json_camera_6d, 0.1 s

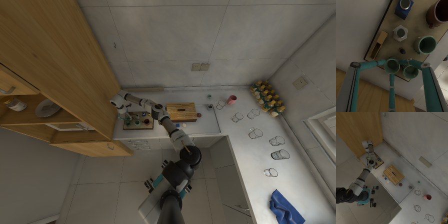R -410 60 1139, 0 52 85, 1 85 -52, 42, tips 0 -28 199, 23 14 199, -24 14 199. Base. Head -46 59. Camera 1074, 0 -51 -86
{"arm": {"position": [-0.410, 0.060, 1.139], "rotation": [1.000, -0.012, 0.009, 0.015, 0.855, -0.519], "gripper": 0.042, "thumb": [0.000, -0.028, 0.199], "index": [0.023, 0.014, 0.199], "middle": [-0.024, 0.014, 0.199]}, "base": [0.000, 0.000, 0.000], "head": [-0.799, 1.026]}

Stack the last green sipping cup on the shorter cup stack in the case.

{"arm": {"position": [-0.410, 0.060, 1.139], "rotation": [1.000, -0.012, 0.009, 0.015, 0.854, -0.519], "gripper": 0.029, "thumb": [0.000, -0.027, 0.199], "index": [0.023, 0.014, 0.200], "middle": [-0.024, 0.014, 0.200]}, "base": [0.000, 0.000, 0.000], "head": [-0.798, 1.026]}
